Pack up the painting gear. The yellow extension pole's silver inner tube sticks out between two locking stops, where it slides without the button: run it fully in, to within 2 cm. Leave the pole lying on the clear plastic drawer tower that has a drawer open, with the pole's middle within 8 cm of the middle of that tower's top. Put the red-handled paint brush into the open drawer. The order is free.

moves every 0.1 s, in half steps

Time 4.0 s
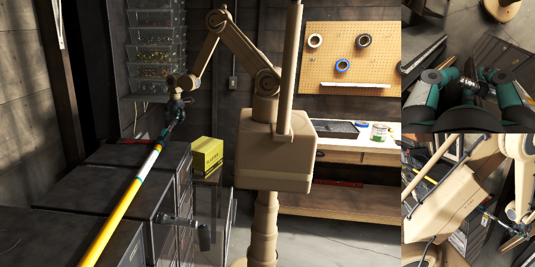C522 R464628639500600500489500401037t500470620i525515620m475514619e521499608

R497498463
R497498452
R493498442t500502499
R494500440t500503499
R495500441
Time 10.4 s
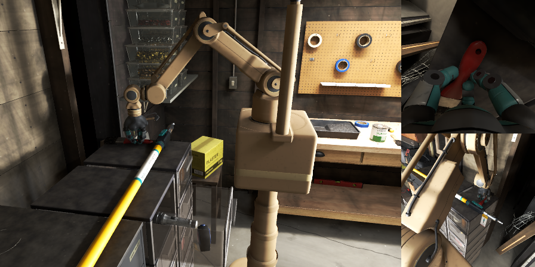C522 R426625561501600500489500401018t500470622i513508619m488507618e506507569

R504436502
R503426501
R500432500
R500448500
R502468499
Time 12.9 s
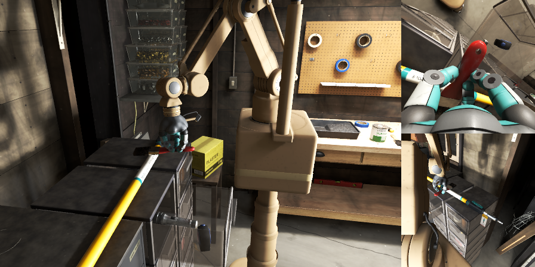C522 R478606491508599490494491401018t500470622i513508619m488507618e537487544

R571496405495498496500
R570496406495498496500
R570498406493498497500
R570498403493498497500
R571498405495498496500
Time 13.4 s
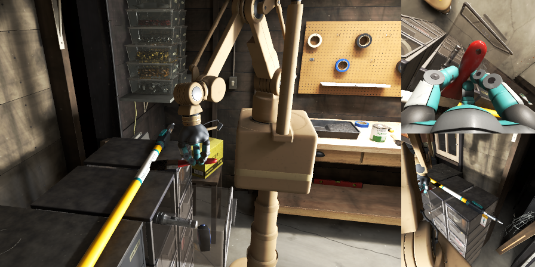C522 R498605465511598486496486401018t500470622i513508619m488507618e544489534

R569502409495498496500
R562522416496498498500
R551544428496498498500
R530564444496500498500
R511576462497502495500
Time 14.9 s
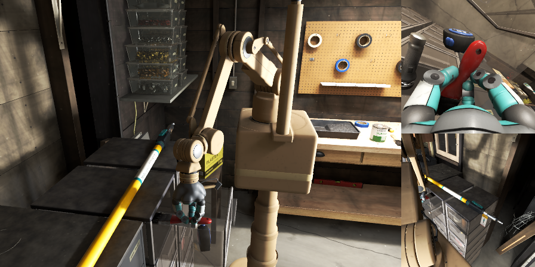C522 R489645442499597476486476404018t500470622i513508619m488507618e530520510

R451542501500508522500
R457546504501506516500
R472552504502506503500
R486558507504506492500
R493556507506506487500
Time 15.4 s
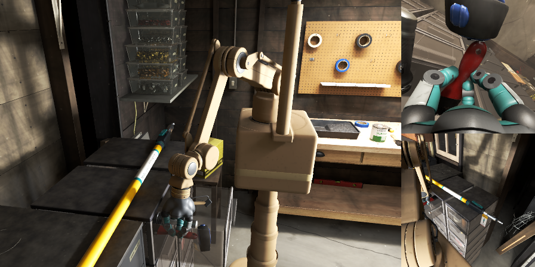C522 R479659443490597478482476405018t500470622i513508619m488507618e525533507

R497552507506506487500
R500540507505504489500
R501528504503502493500
R499514503502502496500
hold
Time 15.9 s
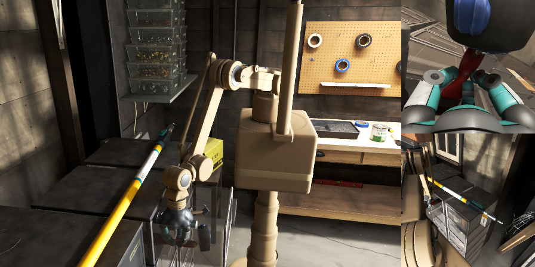C522 R479669444498598482476482405018t500471622i513508619m488507618e522543506

hold
R500504500497500499500t500522488i483490484m514492486
Rt500517490i491495490m507496491
Rt500504496i506503498m491505501
Rt500495498i517510502m482510502
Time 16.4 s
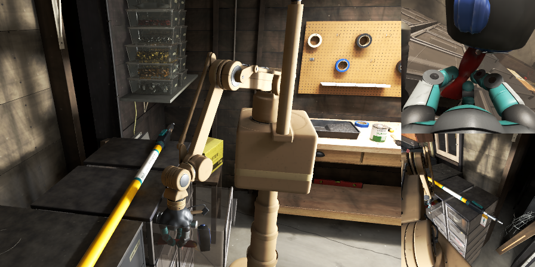C522 R479669444499598481476482405020t500470621i514508618m487507617e522543506

Rt500494498i518511501m482510502
Rt500492499i518510501m481511501
Rt500492500i509505500m490506501
Ri503502500m495503500
R503498501t500495501m500500501
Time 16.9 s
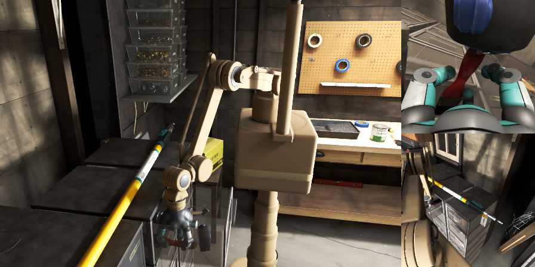C522 R479669444499598481476481405052t500464618i532518619m468518619e522543506

R513482501
R523462502
R527448501t500501501
R524442501t500503500
R518430502
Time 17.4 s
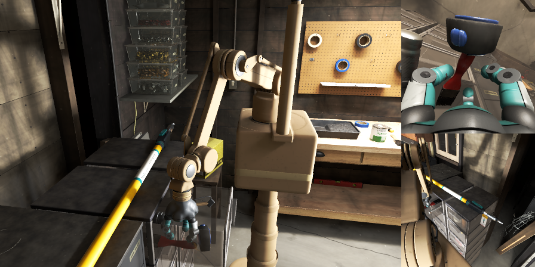C522 R484659444498598481476481405053t500462620i531518619m469518620e525532507

R514418500
R513410501
R511406502t500501500
R510406501
R510406501
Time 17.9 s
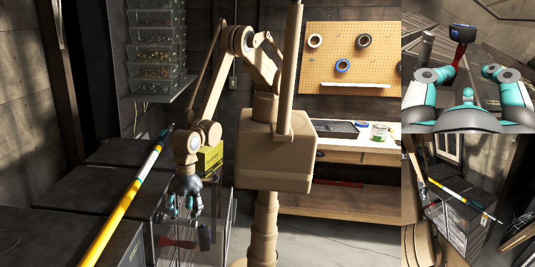C522 R487635444499598481476481405051t500464619i531518619m469518620e532513514

R506402501
R498400501500502500500
R482406505502514499500
R461416507504530495500
R442450507504548492500
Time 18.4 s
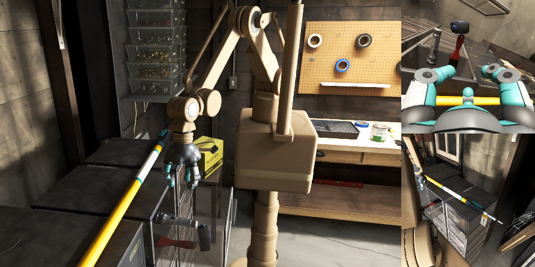C522 R484609445498599483466484408051t500464619i531518619m469518620e538499523

R429482509506562491500
R425498509508568490500
R426500511507568493500
R425500514507568493500
R427500513507568493500
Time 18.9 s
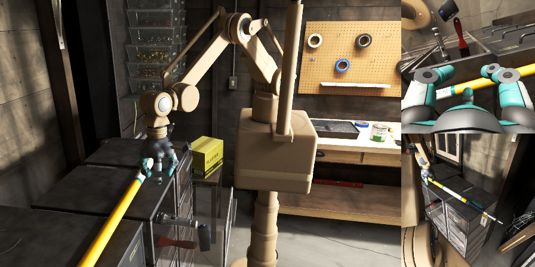C522 R465607448499600491417494444051t500464619i531518619m469518620e529506523

R424500512508570494500
R424500512508568497500
R427504510508562497500
R435508510506554498500
R448514508504538499500
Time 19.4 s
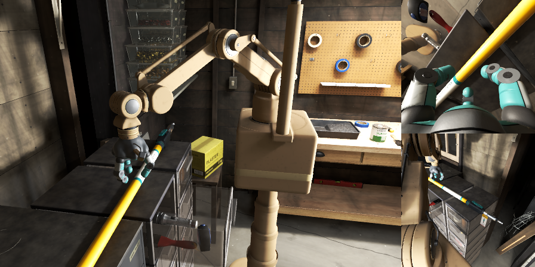C522 R444608451500600499400500501051t500464619i531518619m469518620e519519521

R464518507503522501500
R482512505501510502500
hold
R503500501
hold
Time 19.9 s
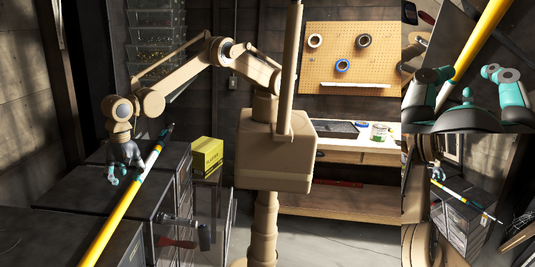C522 R439611452500600500401500512051t500464619i531518619m469518620e516524520

hold
hold
R503510501t500496500i503502500m497502499
R503522501t500493500i506503500m494504499
R500530500t500490500i509505500m491505500
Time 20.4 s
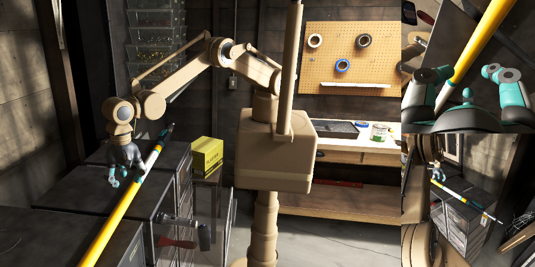C522 R440613452500600500401500512055t500461619i533519619m467519619e516525520

R500534500t500489500i510506500m489506500
R500538500t500491500
R501544502
R501542502
R500536500
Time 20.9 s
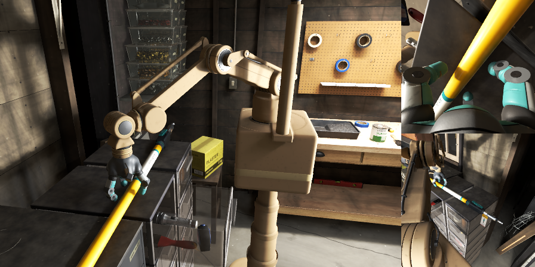C522 R440624452500600500401500512078t500450619i543525619m457525619e514531518

R500520500
hold
R503498501
hold
hold
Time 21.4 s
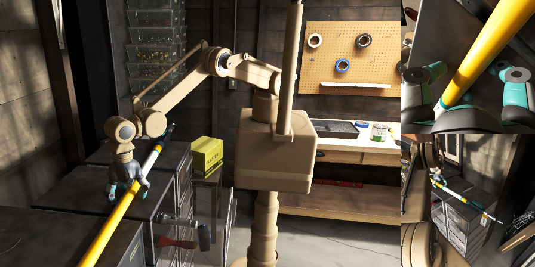C522 R440627452500600500401500512079t500450619i543525619m457525619e514533518

hold
Rt500503500i497498500m503498500
Rt500507500i494497500m506497500
Rt500510500i491495500m509495500
Rt500512500i490494500m510494500
Rt500512500i490494500m510494500
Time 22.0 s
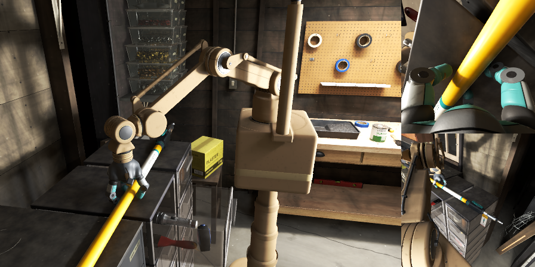C522 R440627452500600500401500512059t500460620i535520620m465520620e514533518

Rt500512500i490494500m510494500
Rt500507500i494496500m507496500
Rt500503498i495497497m505497497
Rt500508495i490494494m510494494
Rt500513492i484491489m516491489
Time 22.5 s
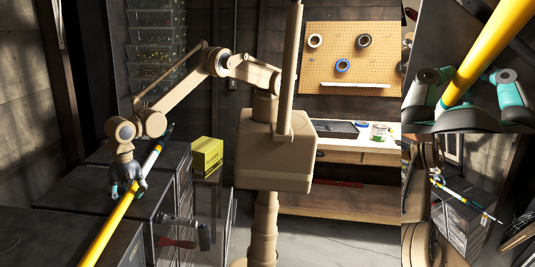C522 R440627452500600500401500512041t500467619i526515618m474515618e514533518

R499488503t500514493i485491490m515491490
R501470502t500515492i485491490m515491490
R503456501i487492492m513493492
R504448502t500516492
R502446503
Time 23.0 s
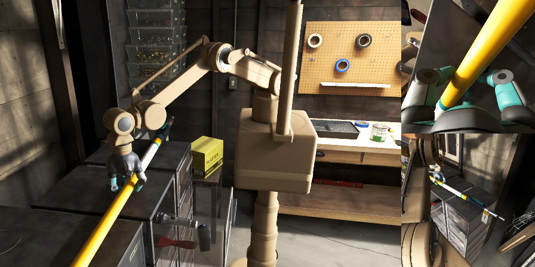C522 R440619452499600500401499512035t500466619i522513616m479512616e515529519

R501452502
R501468502
hold
hold
R503492501
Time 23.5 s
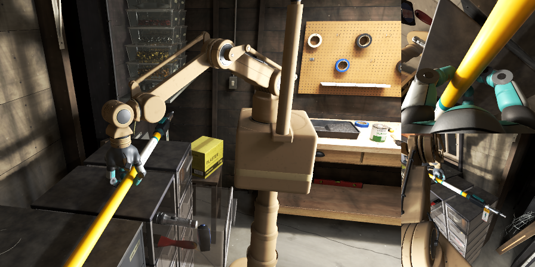C522 R439615452499600500401499512034t500466619i521512616m479512616e516526520

hold
R497492509
R482494524
R469494537
R463492546
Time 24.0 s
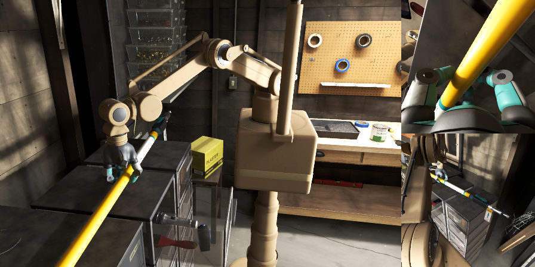C522 R435615457499600500401499512034t500466619i521512616m479512616e514526521

R462492547
R462494547
R462494547
R460492548
R460492548
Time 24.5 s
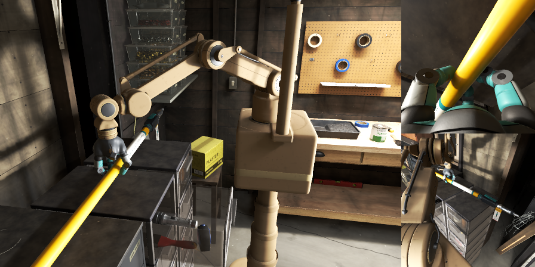C522 R423615470500600500401500511034t500466619i521512616m479512616e509527527

R460494548
R465500542
R473508535
R484518523
R493528512
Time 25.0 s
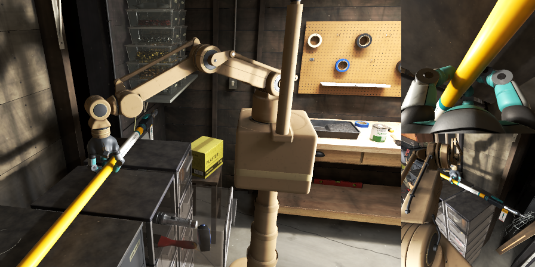C522 R415619479500600500401500512034t500466619i521512616m479512616e504532531

R501530504
R501528502
R503522501
R503516501499502498500
R503508501
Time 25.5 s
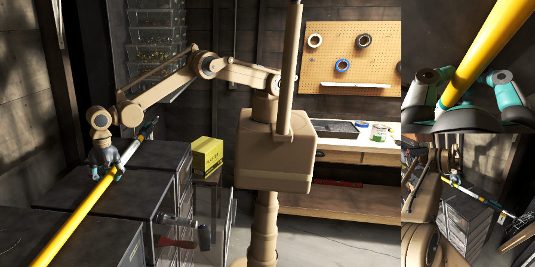C522 R415627479500600500401500512034t500466619i521512616m479512616e503537531

hold
hold
R501496502
R501502502t500514493i492496494m508495494
Rt500503497i503502500m497502500
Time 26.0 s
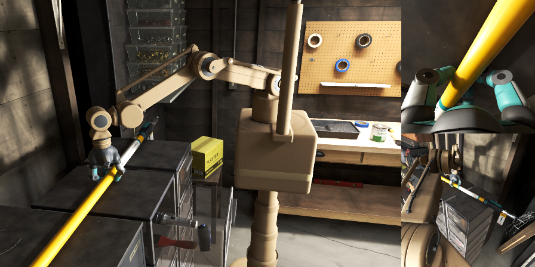C522 R415627479500600500401500512034t500466619i521512616m479512615e502538531

Rt500491501i516509504m484509504
Rt500487501i520512504m480512504
R503498501t500485501i521512503m479512503
Rt500491500i513507501m487507501
Ri506503500m494503500
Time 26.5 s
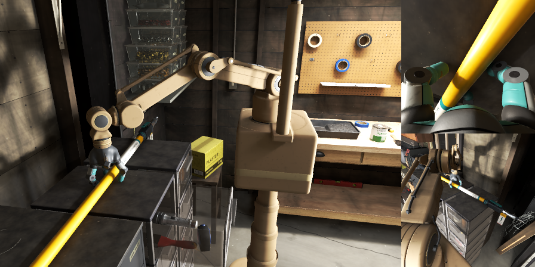C522 R416628479500600500401500512075t500452620i541524619m459524619e503538531

Rt500500499m499501500
R501488502t500501500
R501468502
R501450502
R504438502
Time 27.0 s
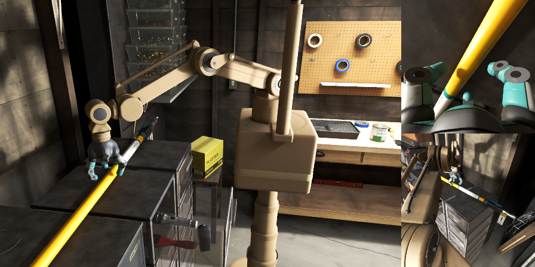C522 R416620479500600500401500512075t500452619i542524619m458524619e503534531

R511432505
R519430511
R525430517
R532434520
R529446519
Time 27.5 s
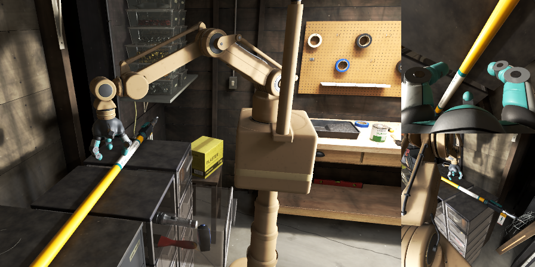C522 R422602483500600500401500512075t500452619i542524619m458524619e510518535

R523462513
R513476508
R507490503
hold
R500500500
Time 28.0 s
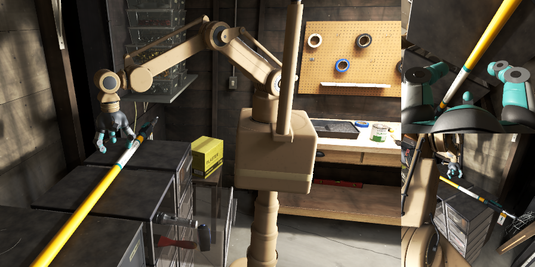C522 R424598484500600500401500512075t500452619i542524619m458524619e513512537

hold
hold
hold
hold
hold
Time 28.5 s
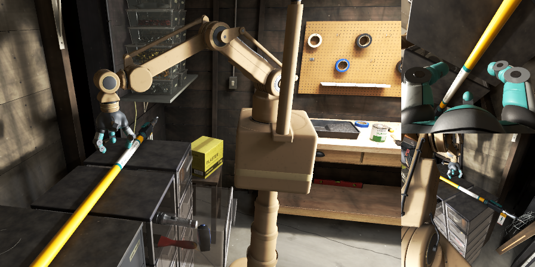C522 R424598484500600500401500512075t500452619i542524619m458524619e513512537

done
